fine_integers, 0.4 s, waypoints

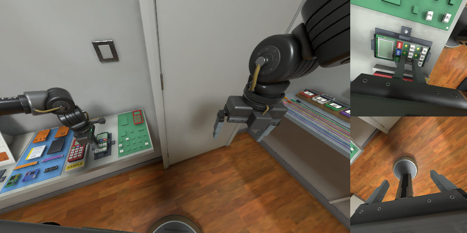R 355 -157 320, 0 0 -100, 0 -100 0, 110. L 453 458 53, 0 0 -100, -91 -42 0, 20. Camera 134 8 593, 72 5 -69, 7 -100 0
35464,-15667,32009,-31409,10,3,11000,45324,45757,5269,-26423,16977,20,2014

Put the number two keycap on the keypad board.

35317,-15772,32028,-31397,-7,-21,11000,48099,30788,5127,-26424,16978,12,2014
